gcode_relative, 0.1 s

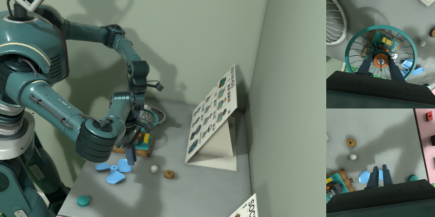R 373 -174 112, 16 -7 -98, -39 -92 0, 13. L 403 80 117, 0 0 -100, -3 -100 0, 47. Base. Camera 273 -1269 882, 15 87 -46, 99 -13 8

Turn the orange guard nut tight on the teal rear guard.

T2 G91 G1 X-0.4 Y0.6 Z-0.6 A0.0 B0.0 C12.0 S47.4
